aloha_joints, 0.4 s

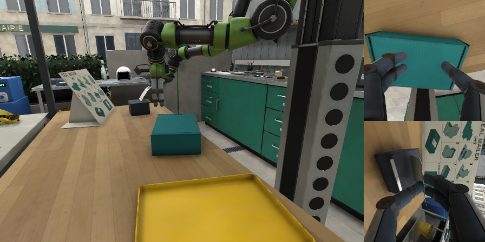R joints 33 10 74 17 -72 -56, 603 -411 166, 82 29 -49, 46 16 87, 0, tips 0 -7 144, 12 5 147, -12 5 146. L joints -13 9 84 39 -83 103, 513 49 163, -1 0 -100, 2 -100 0, 55, tips 0 37 146, 12 -35 146, -12 -36 147. Torso joints 830. Base. Camera 431 825 316, 0 -96 -29, -100 1 -2
[-0.231, 0.163, 1.458, 0.677, -1.453, 1.798, 0.44, 0.000, 0.037, 0.146, 0.012, -0.035, 0.146, -0.012, -0.036, 0.147, 0.579, 0.181, 1.289, 0.296, -1.256, -0.974, 0.00, 0.000, -0.007, 0.144, 0.012, 0.005, 0.147, -0.012, 0.005, 0.146, 0.830, 0.000, 0.000, 0.000]

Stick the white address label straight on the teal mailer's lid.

[-0.231, 0.163, 1.460, 0.677, -1.453, 1.798, 0.44, 0.000, 0.037, 0.146, 0.012, -0.036, 0.146, -0.012, -0.035, 0.147, 0.421, -0.079, 1.638, 0.225, -1.298, -0.721, 0.00, 0.000, 0.001, 0.141, 0.012, -0.004, 0.143, -0.012, -0.003, 0.143, 0.830, 0.000, 0.000, 0.000]
